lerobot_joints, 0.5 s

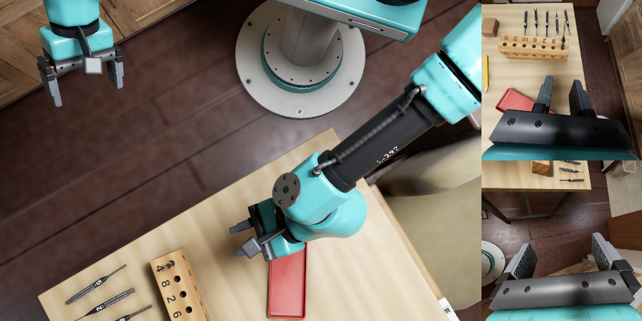R joints 0 5 127 -52 10 166, 566 -328 270, 65 12 -75, 64 -61 47, 94. L joints -19 40 90 29 16 111, 722 4 186, 51 -57 -64, -79 -60 -10, 30. Camera 666 -16 986, -9 -4 -99, -33 95 -1
{"right_j1.pos": 0.3, "right_j2.pos": 5.2, "right_j3.pos": 126.9, "right_j4.pos": -51.8, "right_j5.pos": 10.4, "right_j6.pos": 165.7, "right_grip.pos": 100, "left_j1.pos": -18.9, "left_j2.pos": 39.5, "left_j3.pos": 89.8, "left_j4.pos": 29.5, "left_j5.pos": 16.3, "left_j6.pos": 111.4, "left_grip.pos": 32}

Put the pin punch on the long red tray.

{"right_j1.pos": 0.3, "right_j2.pos": 5.2, "right_j3.pos": 126.9, "right_j4.pos": -51.6, "right_j5.pos": 10.3, "right_j6.pos": 165.6, "right_grip.pos": 100, "left_j1.pos": -17.5, "left_j2.pos": 51.7, "left_j3.pos": 77.7, "left_j4.pos": 50.4, "left_j5.pos": 16.1, "left_j6.pos": 96.5, "left_grip.pos": 32}
